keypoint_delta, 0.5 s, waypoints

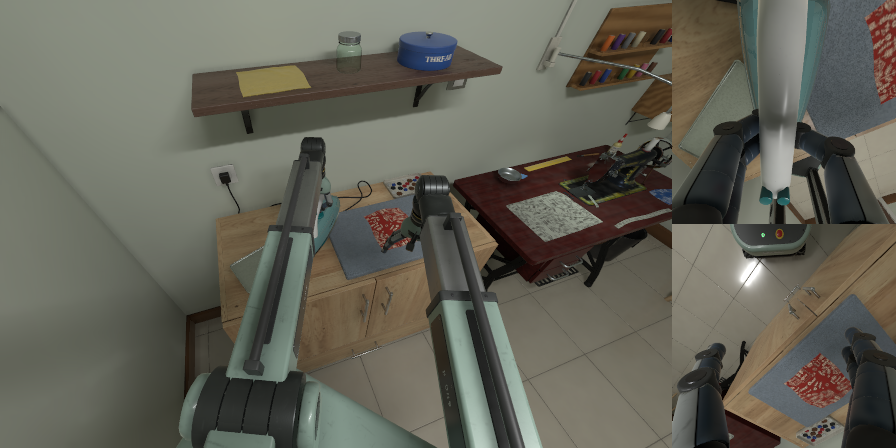R 213 645 478, 0 100 0, -90 0 44, 126, tips 0 -75 146, 12 74 147, -12 74 147. L -58 677 699, 2 100 2, 98 -2 -20, 0, tips 0 2 141, 12 -4 143, -12 -4 143. Camera 856, 0 73 68, 100 0 0

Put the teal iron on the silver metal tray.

R500500499500499501500499501 L356516433503500491517500513t500480488i500519489m500519489
